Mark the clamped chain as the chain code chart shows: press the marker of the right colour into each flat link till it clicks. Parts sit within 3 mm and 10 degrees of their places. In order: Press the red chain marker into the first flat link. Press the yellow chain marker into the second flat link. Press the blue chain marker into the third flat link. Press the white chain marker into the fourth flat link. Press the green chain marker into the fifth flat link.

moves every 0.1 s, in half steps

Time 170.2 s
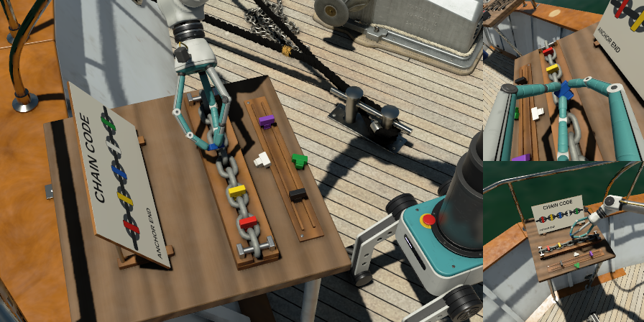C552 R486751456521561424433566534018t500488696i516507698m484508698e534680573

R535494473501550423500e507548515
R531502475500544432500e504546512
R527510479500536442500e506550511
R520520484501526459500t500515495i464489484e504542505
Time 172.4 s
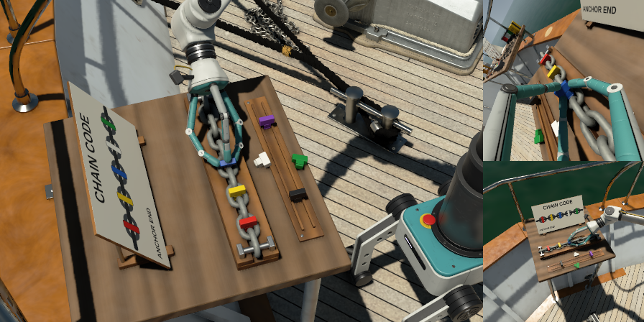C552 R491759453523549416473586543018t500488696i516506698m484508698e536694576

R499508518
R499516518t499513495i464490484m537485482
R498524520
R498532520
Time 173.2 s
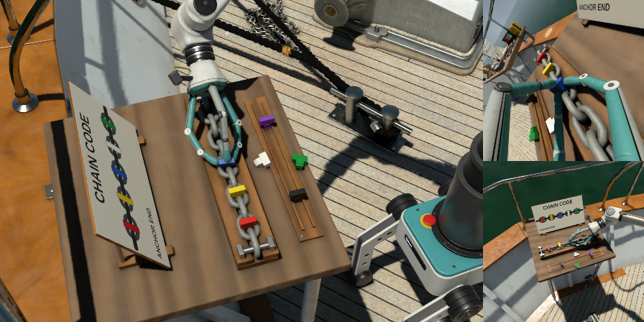C552 R490762455522548415474587542023t500477698i516497697m486496697e536697576

R502538516506500501500
R503536513
hold
hold
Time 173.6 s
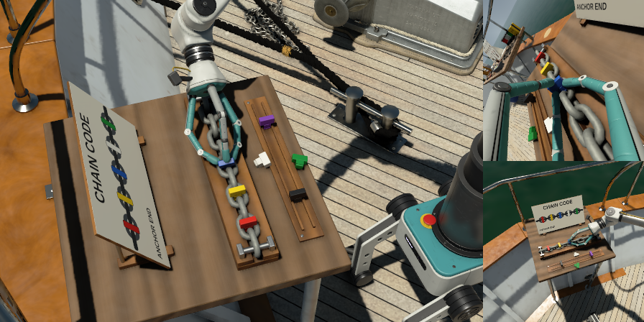C552 R490763455522548415474587542024t500475699i513497696m485492696e536698576

hold
R506518508e499494498
R505502503
R503488500
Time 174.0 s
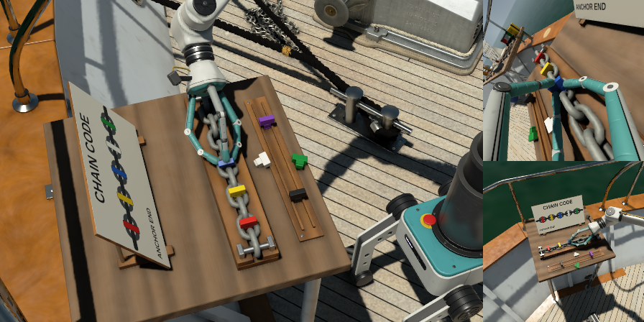C552 R489762455522549415475587543022t500476699i511500696m484494697e536697576

R503478498i474491488m529495488
R503480498t500520494i483495493m521498492
R505484496t500502499i501503499m504508498
Rt500488502i513508502m491511501
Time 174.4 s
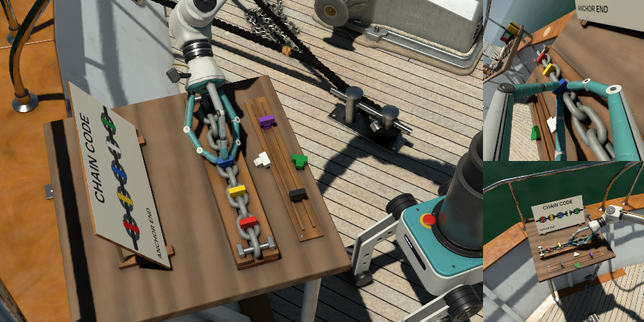C552 R489760455522550416474586544017t500484696i511507697m485503697e536695576

Rt500485503i515508502m489513502
Rm488513503
Rt500497501m491513502
Ri501500500m492513502
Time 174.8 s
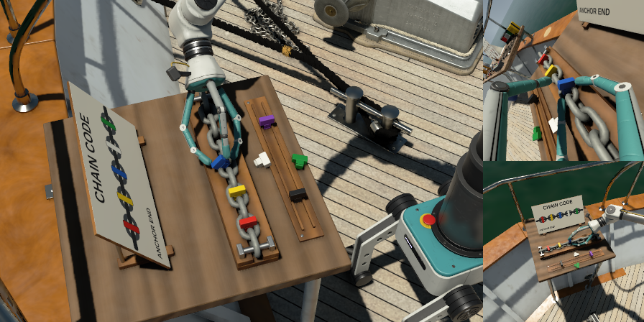C552 R489759455522550416473586544044t500470700i526515699m476509698e536694576

Rt500501500m492514502
R503500500m492514502
R503496500m493515502
R503492500m493515503
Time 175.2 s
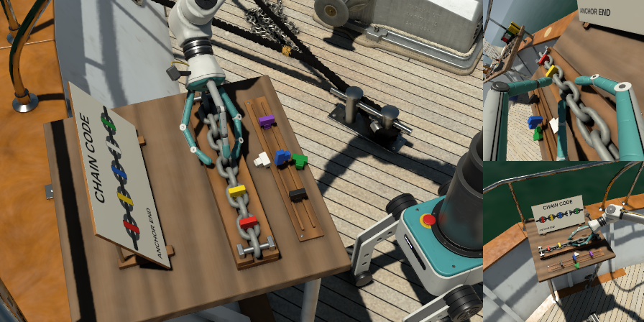C552 R490758455522550416474586544046t500470700i526515699m473512699e536694576

R503488500m494515503
hold
Rm502503500
Rm504499499
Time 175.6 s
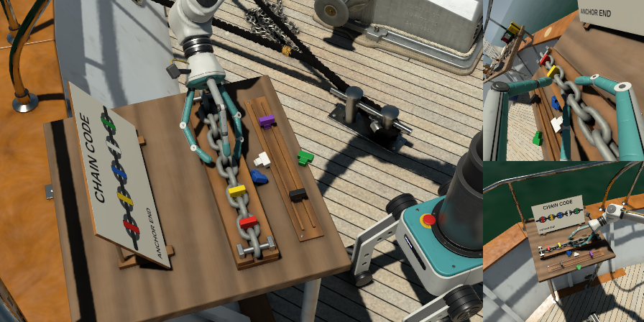C552 R490757455522550416474586544054t500470700i526515699m467526701e536693577

Rm506497499
Rm507495499
Rm507493499
Rm508492498
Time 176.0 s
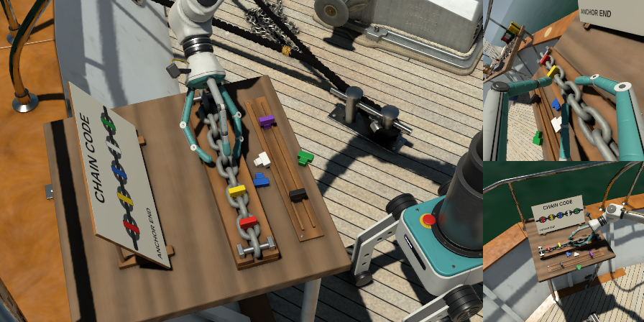C552 R490757455522550416473586544051t500470700i526515699m470520701e536693577

R503496498m507493498
R505488496503496508500m507494498
R511476494507490515500t500501500i499500500m503497500
R519454492515480529500m499500501
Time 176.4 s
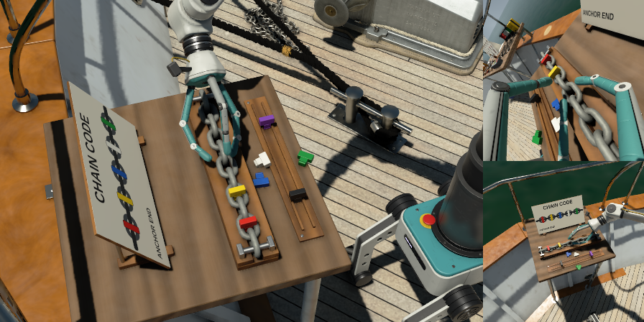C552 R490755455522552418468584545044t500471700i526515699m477513699e536692577

R527440489524470540500m498501501
R534442486531460552500e490428480
R539458482536452558500e484424464
R542484482538444559500
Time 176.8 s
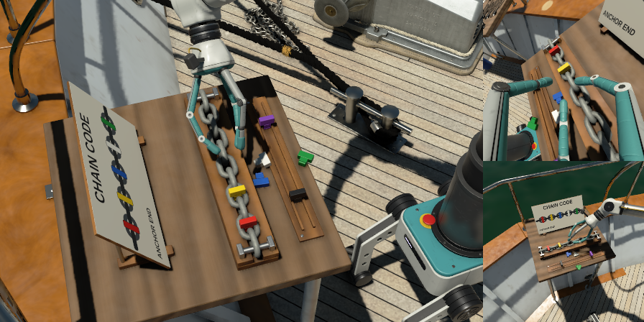C552 R495749454522570432438564546044t500471700i525515699m476514700e535682575

R541504481539438556500
R541520481541434552500
R540526479541430546500
R540528479542428541500
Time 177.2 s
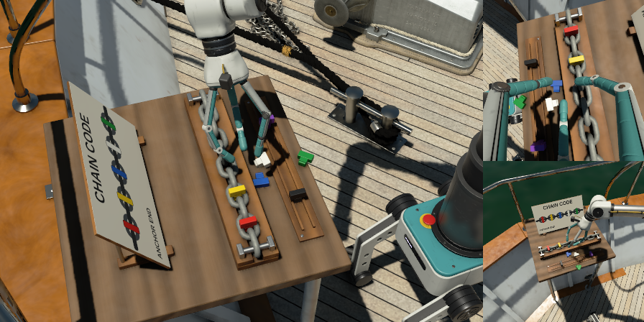C552 R501753452520588458411534529044t500471700i525515699m476514700e531674564

R541530478541426536500e475468400
R542532479542424531500e478470390
R542532479543424525500
R538528480541428516500
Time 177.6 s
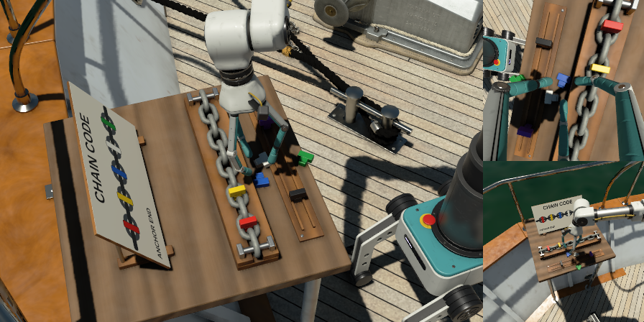C552 R507759451516598486401515495044t500471700i525515699m476514700e527669548

R535526483537436512500
R526526487528454506500
R519526492518470504500
R510518497
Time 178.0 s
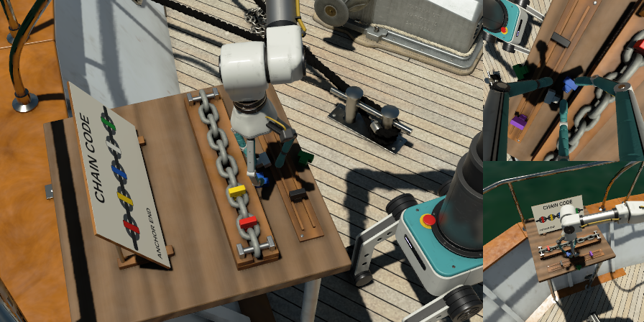C552 R511764450514599504405514473044t500471700i525515699m476514700e525669533

hold
hold
R503500498500498500500
R503498498
hold
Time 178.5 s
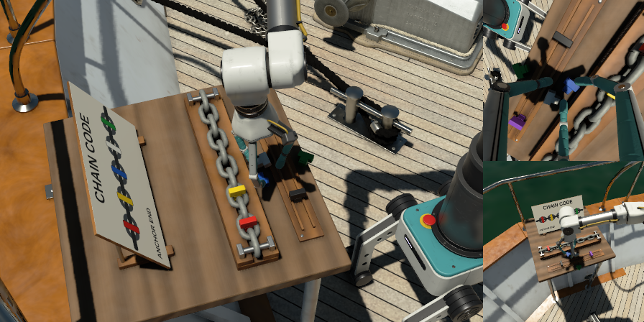C552 R511765450514599506406515471044t500471700i525515699m476514700e525670532

hold
R502504499497504502500
R503512498495506504500
R503522500
R503526500
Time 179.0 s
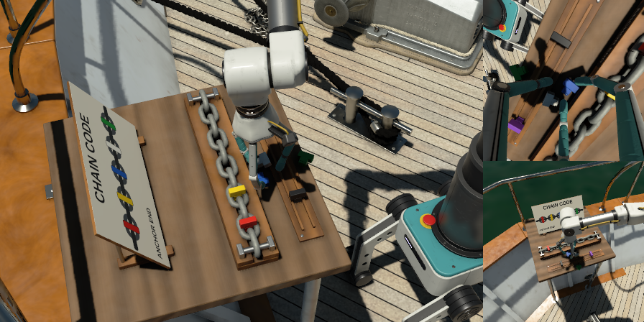C552 R511766450513599504405513472044t500471700i525515699m476514700e525670533

R502524499
R502518499
Re500500497
hold
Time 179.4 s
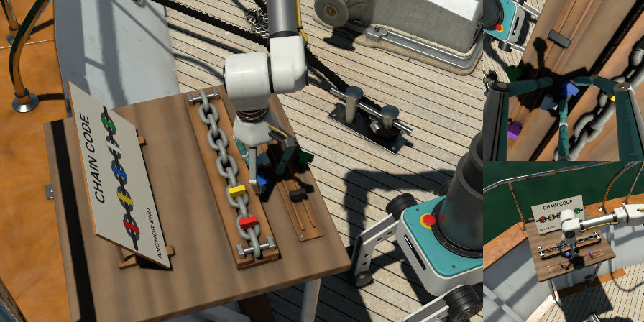C552 R511769450512599503405513473044t500471699i525514699m476514700e525672533

R502506499t500505500i496498500m505498500
Rt500510500i491495500
Ri496498500m505497500
Rt500506500i496498500m504497500
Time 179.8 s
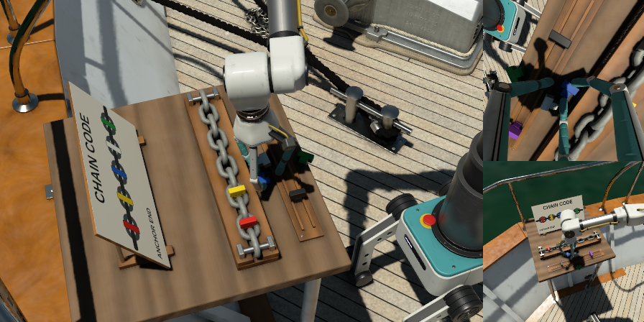C552 R511769450513599503405513473033t500478700i520511699m479512700e525671532

Rt500504500i501501500m501500500
Rt500503499i493498499m506498498
Rt500507497i488495496m511495496
Rt500509497i483492495m516492495
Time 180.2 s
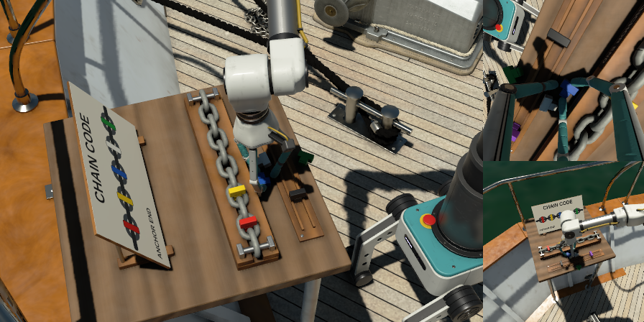C552 R511770450512599503405513473027t500484698i520509699m480509699e525672533

Rt500507498i484493495
hold
hold
Ri484494495m516495495
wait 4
Ri484495495m516496495
R502498499
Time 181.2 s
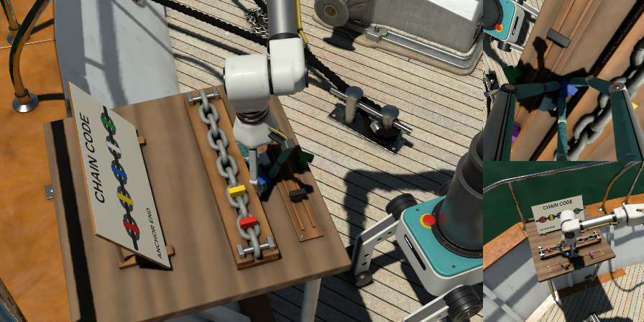C552 R511770450512599503405513473025t500486698i519508699m481508699e525672533

hold
hold
R503488500
R502472499
R497444500500496503500i483495495
